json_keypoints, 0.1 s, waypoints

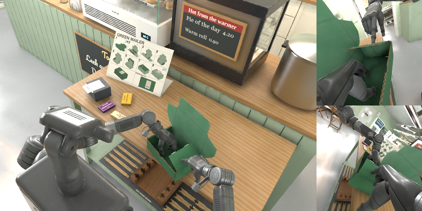R 462 -131 890, 10 23 -97, 33 91 25, 72, tips 15 -12 123, 15 107 123, 6 43 74, -10 40 66, -21 39 60. L 516 26 821, -16 -21 -96, -39 91 -14, 21, tips 16 -23 124, 15 -73 125, 6 -44 74, -10 -40 66, -21 -39 60. Base. Camera -140 -371 1896, 58 42 -70, 62 -78 5
{"right": {"points": [449.9, -158.3, 1006.0, 446.4, -172.5, 878.3, 477.1, -88.7, 901.4], "thumb": [15.5, -11.9, 122.8], "index": [15.1, 107.1, 123.1], "middle": [6.1, 43.3, 73.9], "ring": [-9.8, 40.4, 65.7], "little": [-21.0, 38.8, 59.7]}, "left": {"points": [535.3, 51.9, 936.5, 507.9, 44.7, 818.1, 524.0, 7.6, 823.7], "thumb": [15.7, -22.6, 124.1], "index": [14.5, -73.4, 125.5], "middle": [6.4, -43.6, 74.4], "ring": [-9.7, -39.9, 66.1], "little": [-21.3, -39.0, 59.5]}, "base": [0.0, 0.0, 0.000]}

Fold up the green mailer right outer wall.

{"right": {"points": [463.7, -131.9, 1008.2, 453.0, -166.1, 884.6, 482.0, -77.8, 892.8], "thumb": [15.4, -12.0, 122.8], "index": [15.1, 112.7, 119.6], "middle": [5.9, 44.2, 72.3], "little": [-21.5, 38.8, 59.9]}, "left": {"points": [532.6, 52.9, 925.6, 504.3, 45.8, 807.2, 521.0, 6.9, 813.3], "thumb": [16.2, -21.3, 124.7], "index": [14.5, -73.0, 125.4], "middle": [6.4, -43.1, 74.4], "ring": [-9.7, -39.9, 66.3], "little": [-20.9, -39.1, 59.4]}, "base": [0.6, 0.1, 0.000]}
